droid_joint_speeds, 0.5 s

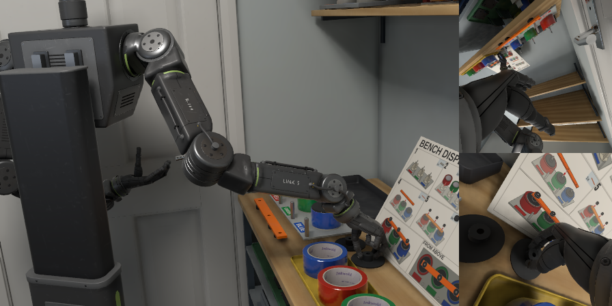R joints -40 26 52 75 30 -39 28, 81 -697 21, -1 0 -100, 26 -97 0, 21, tips 11 21 105, 20 53 105, 6 56 106, -9 36 47, -18 35 43. L joints -21 10 -36 92 137 -60 57, 251 -72 204, 28 -39 88, -1 91 41, 81, tips 13 10 103, 18 -89 104, 3 -90 105, -11 -90 102, -24 -88 86. Torso joints 920. Base. Camera -1088 -735 607, 92 29 -27, 28 -96 -7

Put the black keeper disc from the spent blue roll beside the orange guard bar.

[-0.15, -0.02, 0.09, 0.37, 0.03, -0.24, 0.06, 0.54, 0.002, -0.017, 0.000, 0.000, 0.021, 0.001, -0.001, 0.016, -0.001, 0.000, -0.002, 0.008, 0.001, -0.004, 0.006, 0.00, 0.00, 0.00, 0.00, 0.00, 0.00, 0.00, 0.00, 0.000, 0.000, 0.000, 0.000, 0.000, 0.000, 0.000, 0.000, 0.000, 0.000, 0.000, 0.000, 0.000, 0.000, 0.000, 0.000, 0.000, 0.000, 0.000]
